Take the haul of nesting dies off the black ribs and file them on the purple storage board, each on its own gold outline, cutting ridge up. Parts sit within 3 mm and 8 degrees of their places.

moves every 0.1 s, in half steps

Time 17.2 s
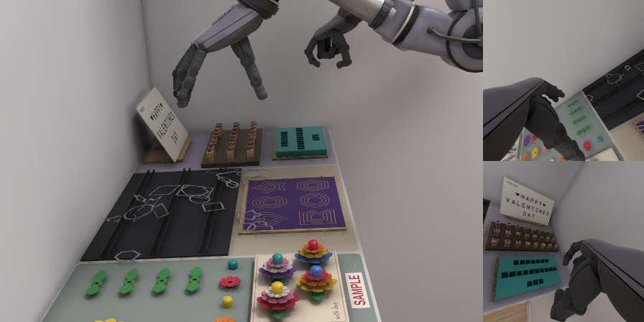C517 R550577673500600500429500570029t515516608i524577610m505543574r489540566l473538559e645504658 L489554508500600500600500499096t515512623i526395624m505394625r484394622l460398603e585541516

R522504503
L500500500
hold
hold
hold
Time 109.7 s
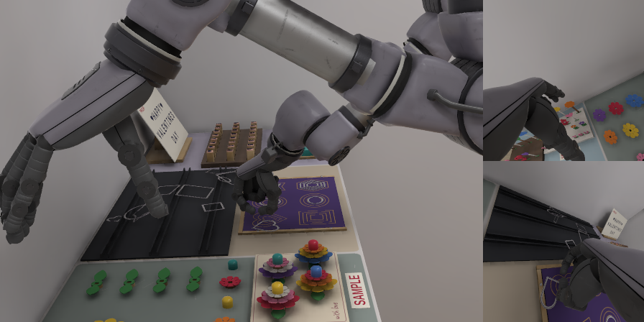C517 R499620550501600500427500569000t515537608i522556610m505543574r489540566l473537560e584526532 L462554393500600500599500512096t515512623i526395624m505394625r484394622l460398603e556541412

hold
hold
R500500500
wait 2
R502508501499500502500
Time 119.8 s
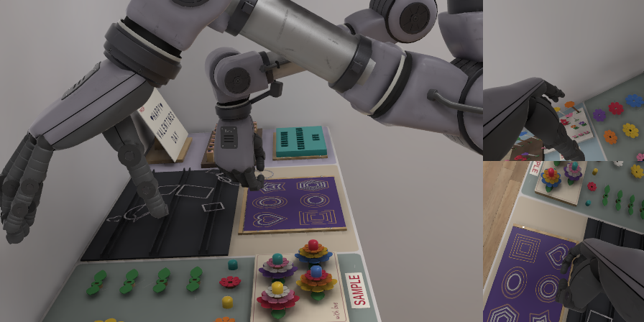C517 R501606564536572559467569436001t516534608i522557609m505543574r489541565l473537559e566532552 L462554393500600500599500512096t515512623i526395624m505394625r484394622l460398603e556541412

R481488549538572520500t500501500i500499500m500501500r500499501l500501500
R480492550534570525500t500502499i500498499m500500499r500499500
R479494554532568531500t500500501i500501501m500500501r500500501l500500501
R480494557531568537500
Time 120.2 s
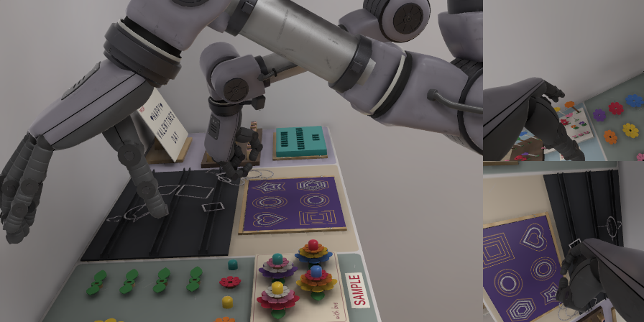C517 R498603576554566552430570485000t516536608i522556609m505543573r489540566l473538559e564532555 L462554393500600500599500512096t515512623i526395624m505394625r484394622l460398603e556541412

R482496559529566540500
R483500562526564544500
R482502566522560551500
R483506568521558555500
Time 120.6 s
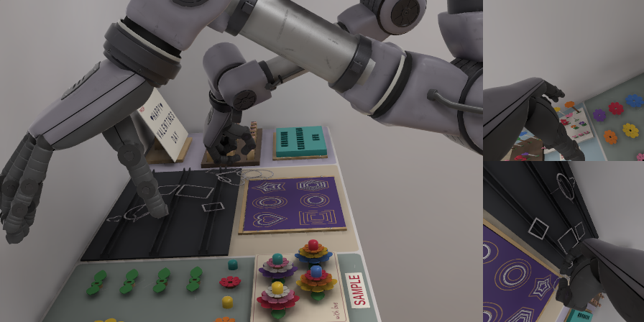C517 R493603589553576538416541535000t516536609i522557610m505543574r489540566l473538560e565529562 L462554393500600500599500512096t515512623i526395624m505394625r484394622l460398603e556541412

R484512573517556560500
R483516574512552562500
R484524581507548565500
R480534584503544564500
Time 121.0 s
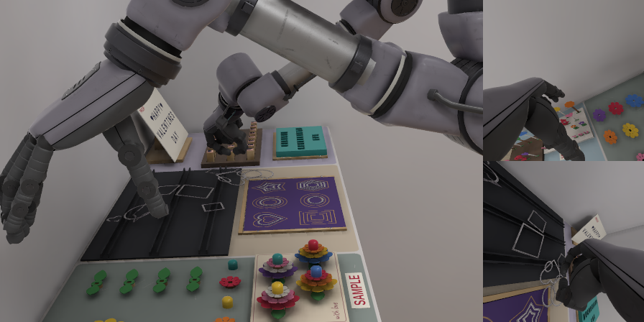C517 R488607605528591529429499570000t516536609i522557610m505543574r489540566l473538560e565525570 L462554393500600500599500512096t515512623i526395624m505394625r484394622l460398603e556541412

R483542574500536554500
R486542560499526544500
R491534541499516531500
R496524528499510518500
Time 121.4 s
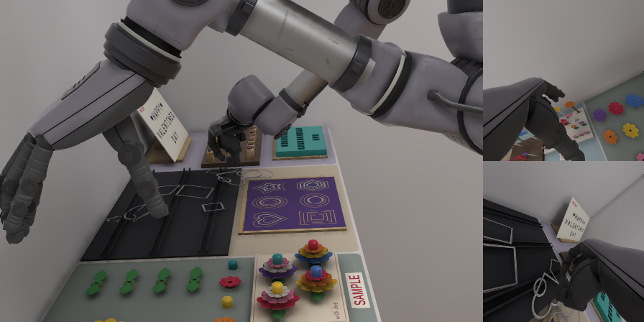C517 R484616619502597526449479583000t516536609i522557610m505543574r489540566l473538560e560526571 L462554393500600500599500512096t515512623i526395624m505394625r484394622l460398603e556541412

R498514514
R499504504499502504500
hold
R502500501500500500500
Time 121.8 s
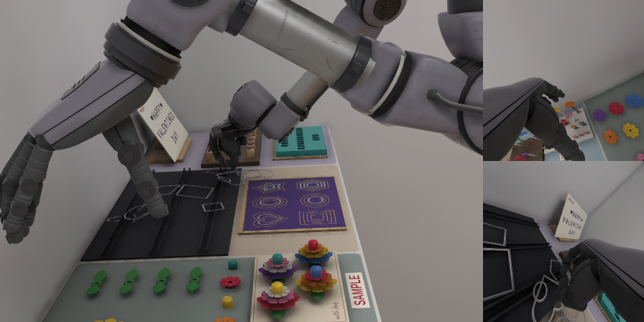C517 R484617620499597525452477585000t516536609i522557610m505543574r489540566l473538560e558526571 L462554393500600500599500512096t515512623i526395624m505394625r484394622l460398603e556541412

hold
R498508499
R499514498
R499516498
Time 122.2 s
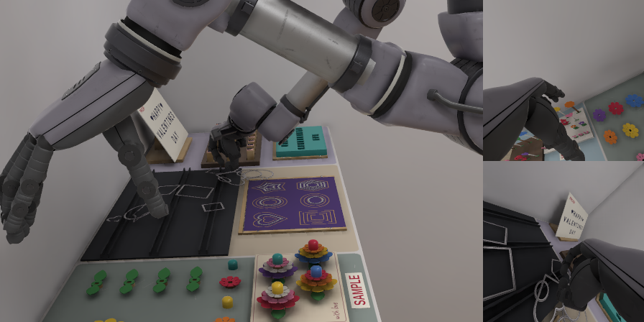C517 R484619620499597525452477585000t516536609i522557610m505543574r489540566l473538560e557527570 L462554393500600500599500512096t515512623i526395624m505394625r484394622l460398603e556541412

R500516500
R498512501
R498510499
R499508502
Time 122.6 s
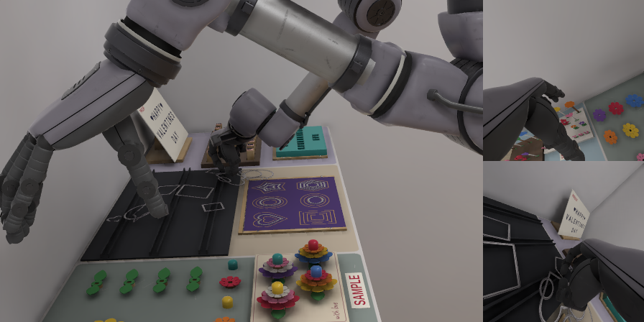C517 R483622620499597525452477585000t516536609i522557610m505543574r489540566l473538560e555528569 L462554393500600500599500512096t515512623i526395624m505394625r484394622l460398603e556541412

R499506502
hold
hold
Rt500502500i500498500
Rt500505500i500495500
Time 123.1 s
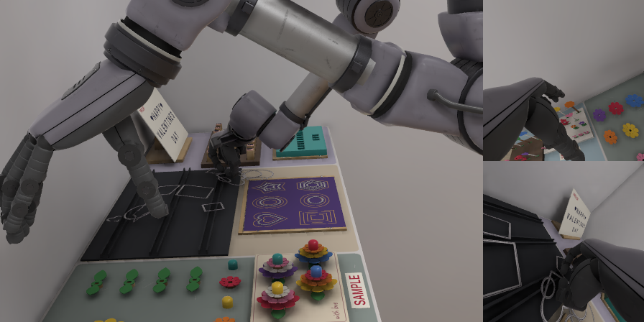C517 R483623621499597525452477585000t516536609i522556610m505543574r489540566l473538560e554529569 L462554393500600500599500512096t515512623i526395624m505394625r484394622l460398603e556541412

hold
Rt500504500i500495500
Rt500501499i500498499
Rt501503497i500496497m500500498r500500498l500500498
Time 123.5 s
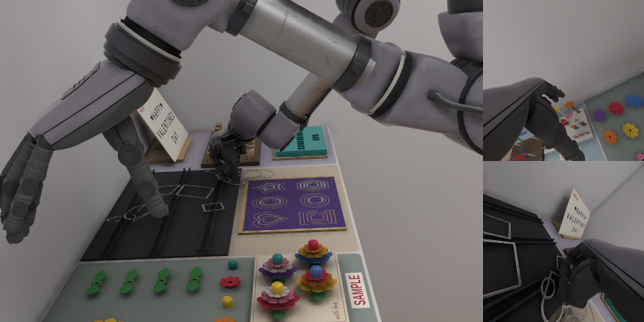C517 R483623621499597525452477585000t515540609i521552610m505543574r489540566l473538560e554529569 L462554393500600500599500512096t515512623i526395624m505394625r484394622l460398603e556541412

Rt501504497m500500497r500500497
Rt501505498m500500497r500500497l500500497
Ri500496498m500500497r500500497
Rm500500497r500500497l500500498
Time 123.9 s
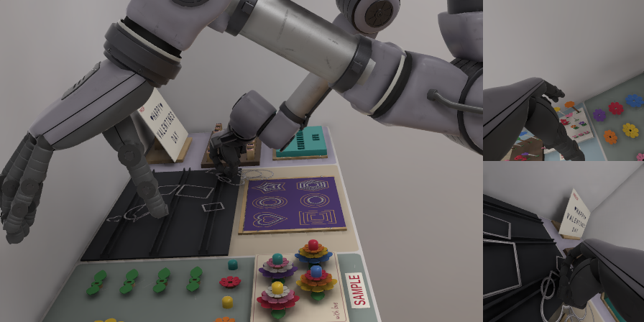C517 R483623621499597525452477585000t515540609i521552610m505544570r489540562l473538556e554529569 L462554393500600500599500512096t515512623i526395624m505394625r484394622l460398603e556541412

R500492500m500500497r500500497l500500498
R500480500
R500464500m500500497r500501497l500501498
R501452496501498498500
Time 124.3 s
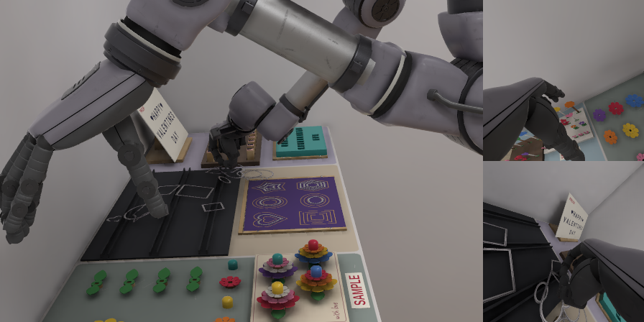C517 R483617620499597525452477585000t515540609i521552610m505544566r488541558l473538554e557527571 L462554393500600500599500512096t515512623i526395624m505394625r484394622l460398603e556541412

R502446486502490480500
R501448475502480459500m500501498r500501499l500501499
R502454461499468443500
R508462452493460433500
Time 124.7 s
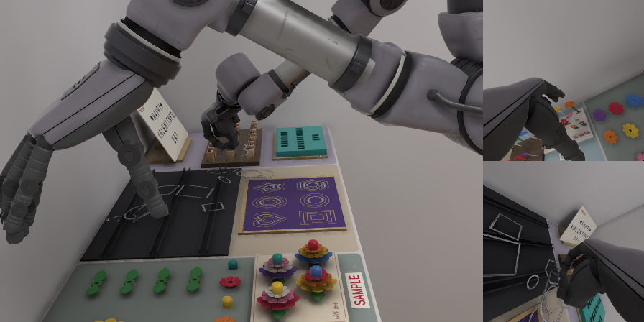C517 R485606614526593527432497574000t515540609i521552610m505545564r488542557l472540553e562522576 L462554393500600500599500512096t515512623i526395624m505394625r484394622l460398603e556541412

R510470447488454431500
R509478444482448436500
R513484445476444440500
R515488446473440446500
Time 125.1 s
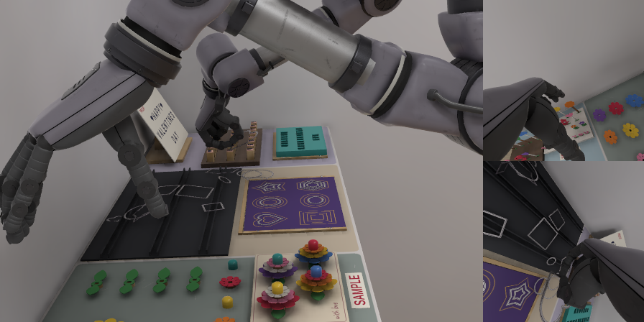C517 R489600602554577532418542539000t515540609i521552610m505545564r488542557l472540553e559522577 L462554393500600500599500512096t515512623i526395624m505394625r484394622l460398603e556541412

R515492446469438453500
R516496442463434457500
R518498443461432463500
R519498445461432471500
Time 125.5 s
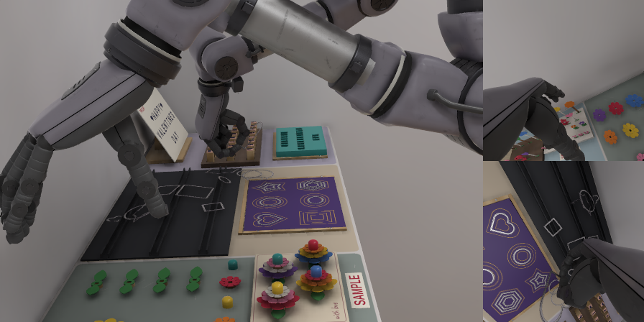C517 R493599590558570542429569483000t515540609i521552610m505545564r488542557l472540553e558522577 L462554393500600500599500512096t515512623i526395624m505394625r484394622l460398603e556541412

R521502444457430476500
R521504444455430482500
R521506444455428490500
R523508446453428496500
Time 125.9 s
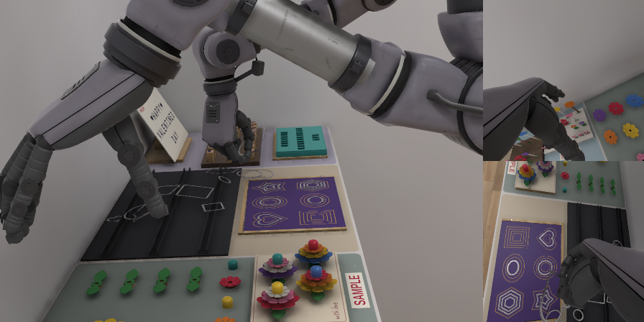C517 R497600577541579546462560430000t515540609i521552610m505545564r488542557l472540553e559520580 L462554393500600500599500512096t515512623i526395624m505394625r484394622l460398603e556541412

R524512449453430502500
R522514448451432508500
R526520449452434513500
R527524447450434518500
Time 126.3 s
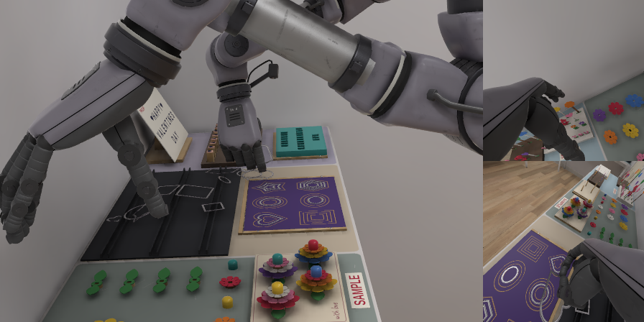C517 R502604565514595529505529404000t515540609i521552610m505545564r488542557l472540553e562517582 L462554393500600500599500512096t515512623i526395624m505394625r484394622l460398603e556541412

R527532447451436523500
R525540447452438527500
R524544451456448528500
R519542458463458526500
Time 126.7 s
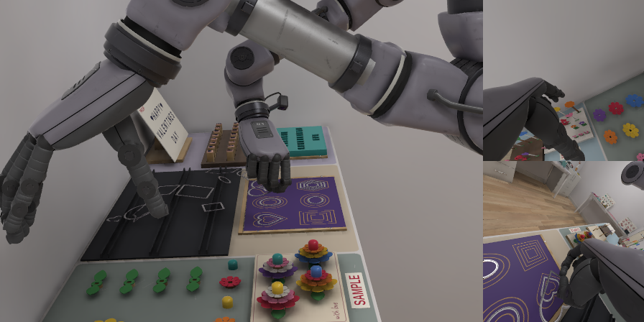C517 R506612552488599496543501410000t515540609i521552610m505545564r488542557l472540553e565518579 L462554393500600500599500512096t515512623i526395624m505394625r484394622l460398603e556541412

R513534471473472519500
R509528478484482512500
R505514491492490506500
R501504498
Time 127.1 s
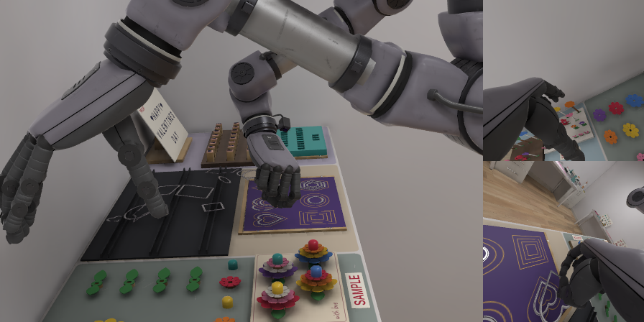C517 R508617548481597482554495416000t515540609i521552610m505545564r488542557l472540553e564522575 L462554393500600500599500512096t515512623i526395624m505394625r484394622l460398603e556541412

hold
hold
R500514500504500499500
R499528502509500499500
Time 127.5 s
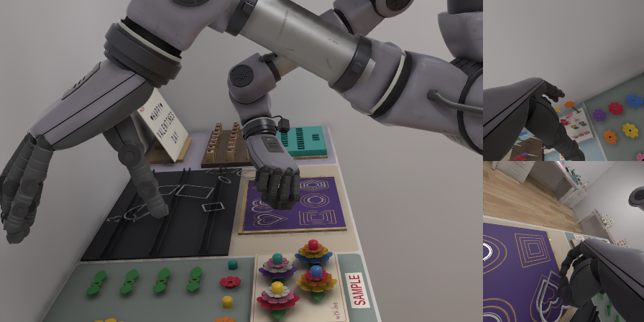C517 R508619548482597484554497416000t515540609i521552610m505545564r488542557l472540553e564523573 L462554393500600500599500512096t515512623i526395624m505394625r484394622l460398603e556541412

R500530500507500498500
R500524500
R500518500
R500512500t501504498i500497498
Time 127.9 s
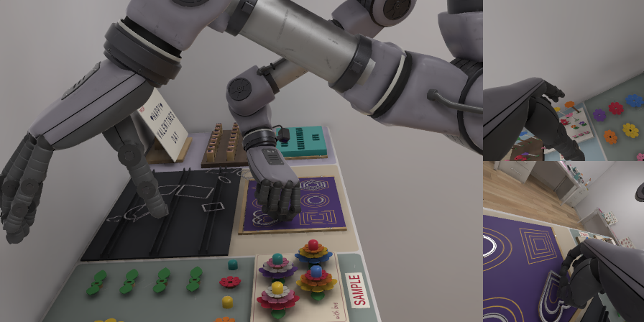C517 R508624548482598486554498416000t515540609i521552610m505545564r488542557l472540553e562526569 L462554393500600500599500512096t515512623i526395624m505394625r484394622l460398603e556541412

R500506500502500501500t500501499i500499499
Rt500499500i500501500
hold
Rt500498500i500503500m500500502r500499501l500500501
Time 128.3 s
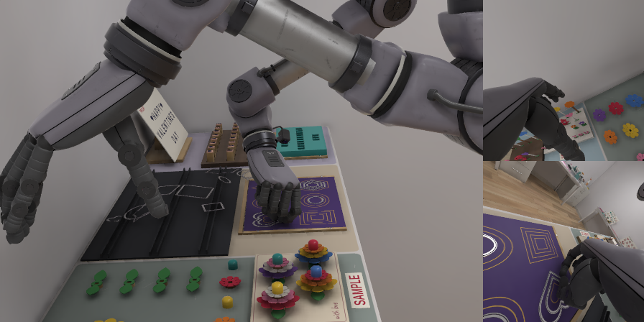C517 R508625548482598487554499416000t515539609i521553610m505545564r488542557l472540553e562527568 L462554393500600500599500512096t515512623i526395624m505394625r484394622l460398603e556541412

Rt500495500i500505500m500499505r500499505l500499504
Rt500493500i501507500m500499507r500499505l500498505
Rt500495500m500500506r500499506
Rm500500504r500499504l500499503
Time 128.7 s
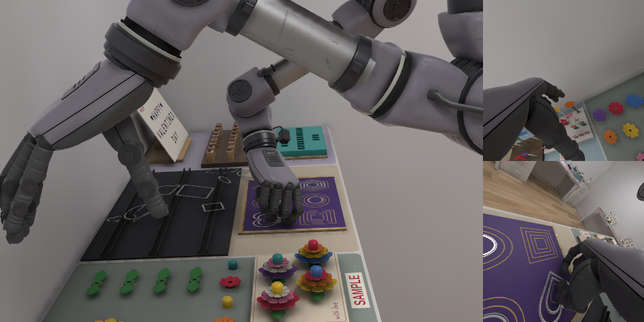C517 R508625548482598487554499416004t515533609i522560610m505544572r489540564l473538558e562527568 L462554393500600500599500512096t515512623i526395624m505394625r484394622l460398603e556541412

Rm500500503
Rr500500502
Rr500500501
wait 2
R500490500
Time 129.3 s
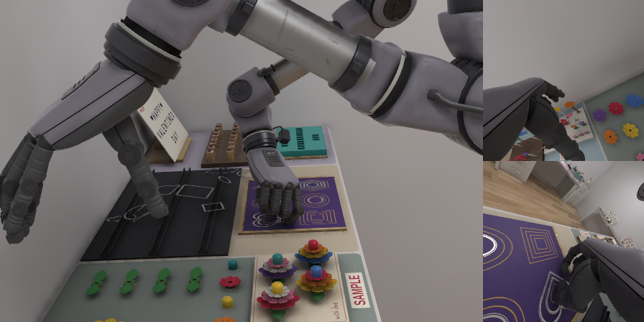C517 R508624548482598487554499416005t515532609i522560610m505544574r489540566l473537559e562527568 L462554393500600500599500512096t515512623i526395624m505394625r484394622l460398603e556541412

R497478503500502500500
R493468517498516499500
R487462536495534496500t500499500i500502500
R477464560493552496500t500495500i500505500
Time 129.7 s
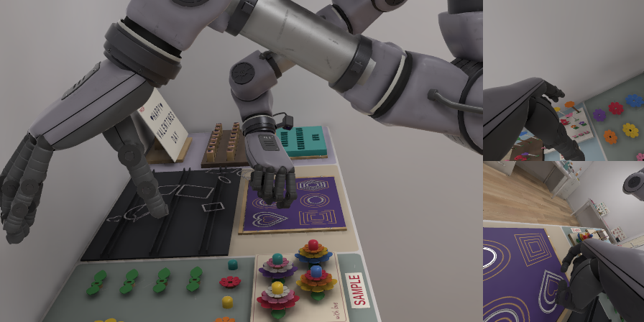C517 R505617554482598488538496407006t515532609i522562610m505544574r489540566l473537559e563520577 L462554393500600500599500512096t515512623i526395624m505394625r484394622l460398603e556541412

R465470581490568497500t500491501i501508500
R459482598488576498500t500490500i501510500
R456490610487580500500t500491501i501509500
R452496615489578503500
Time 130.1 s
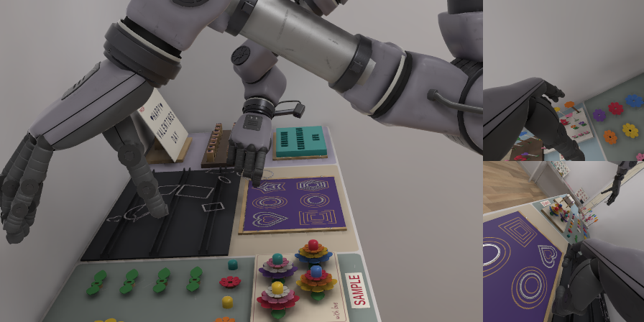C517 R496613576478597492482488403023t515520609i523573610m505544574r489540566l473537559e557506594 L462554393500600500599500512096t515512623i526395624m505394625r484394622l460398603e556541412

R452504615491574503500t500497499
R453510613493568504500
R454514607494560505500
R461518593494550505500
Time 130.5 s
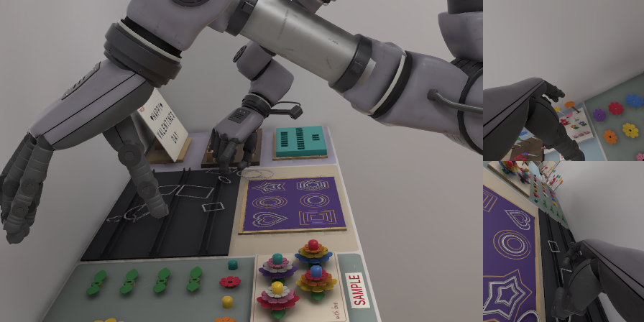C517 R486615600473596498438481424025t515519608i523574610m505544574r489540566l473537559e549506597 L462554393500600500599500512096t515512623i526395624m505394625r484394622l460398603e556541412

R468520578496538505500
R478516552499524504500
R486512533499514502500
R493508515500508500500
